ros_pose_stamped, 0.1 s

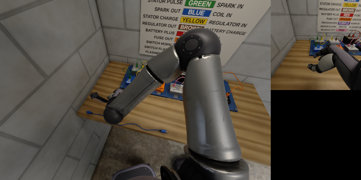R 478 14 158, 58 43 -69, 61 -79 2, 15, tips 12 20 105, 13 59 106, 5 36 62, -9 34 56. Base. Head -14 52. Camera 124 -19 617, 60 -15 -78, -25 -97 0
pose: {position: {x: 0.4778, y: 0.0140, z: 0.1582}, orientation: {x: -0.868, y: -0.300, z: -0.377, w: 0.120}}
gripper: {position: 0.0145}
thumb: {thumb_x: 0.0123, thumb_y: 0.0202, thumb_z: 0.1047}
index: {index_x: 0.0127, index_y: 0.0587, index_z: 0.1056}
middle: {middle_x: 0.0051, middle_y: 0.0360, middle_z: 0.0624}
ring: {ring_x: -0.0086, ring_y: 0.0341, ring_z: 0.0556}
base: {forward: 0.0000, left: 0.0000, turn_left: 0.000}
head: {pan: -0.248, tilt: 0.899}

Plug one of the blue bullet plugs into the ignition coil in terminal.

pose: {position: {x: 0.4707, y: 0.0781, z: 0.1244}, orientation: {x: -0.837, y: -0.397, z: -0.341, w: 0.161}}
gripper: {position: 0.0143}
thumb: {thumb_x: 0.0121, thumb_y: 0.0201, thumb_z: 0.1047}
index: {index_x: 0.0132, index_y: 0.0586, index_z: 0.1055}
middle: {middle_x: 0.0047, middle_y: 0.0361, middle_z: 0.0619}
ring: {ring_x: -0.0079, ring_y: 0.0341, ring_z: 0.0557}
